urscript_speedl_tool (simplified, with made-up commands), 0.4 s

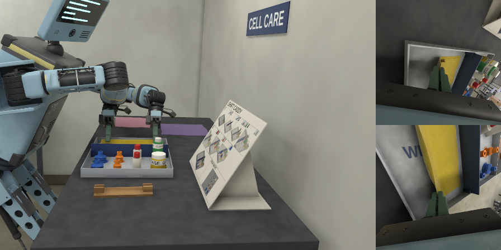R -332 419 1455, 6 84 -54, 10 -54 -83, 2. L -126 418 1482, 6 84 -54, 9 -54 -84, 2. Base. Camera 462, 1 22 97, 100 -5 0

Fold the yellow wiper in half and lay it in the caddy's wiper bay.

right: speedl(in_tool([-0.002, -0.041, 0.007, -0.08, -0.01, 0.00]), a=5)
right: rq_move(248)
left: speedl(in_tool([0.002, -0.040, 0.009, -0.08, -0.01, -0.01]), a=5)
left: rq_move(248)
set_base([0.000, 0.000, 0.000])
